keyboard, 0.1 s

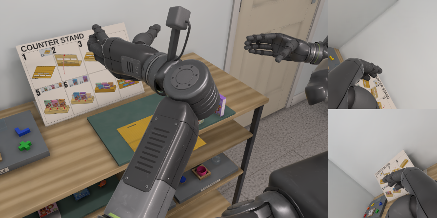R 288 362 764, -86 0 -50, -50 -11 86, 96, tips 15 -12 123, 21 106 124, 4 106 125, -13 107 122, -28 104 102. L -73 218 542, -6 -2 100, 100 -3 6, 96, tips 15 12 123, 21 -106 124, 4 -106 125, -13 -107 122, -28 -104 102. Base. Camera 697, 0 60 80, 100 0 0

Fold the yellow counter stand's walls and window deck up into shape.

R> a1 B -6 24 0.1
